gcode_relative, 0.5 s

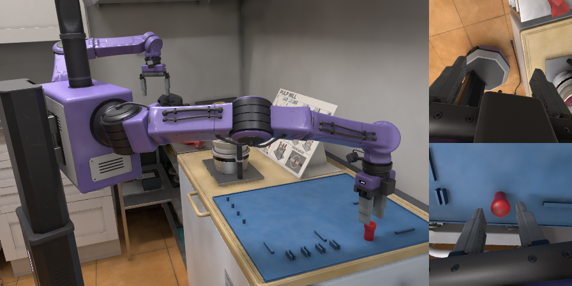R 560 -591 77, 0 0 -100, 99 -12 0, 44. L 469 381 292, 0 0 -100, 71 -70 0, 94. Base. Camera -233 -1010 567, 55 77 -32, 80 -60 -5

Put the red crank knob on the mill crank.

T1 G91 G1 X0.1 Y0.2 Z-19.0
